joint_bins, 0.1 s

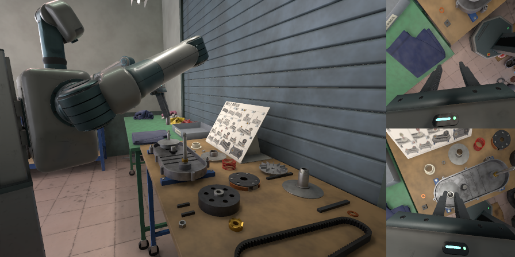R joints 115 0 -95 95 -77 98 -35, 537 72 1038, 19 -25 -95, -80 -60 0, 23. L joints 98 63 -68 116 107 -115 4, 487 381 1065, 0 0 -100, -80 -60 0, 56. Torso joints 624. Base. Camera -73 -775 1188, 67 71 -21, 73 -69 -1

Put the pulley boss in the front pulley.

127 128 127 129 127 127 129 0 128 128 128 128 128 128 128 111 128 128 128 128
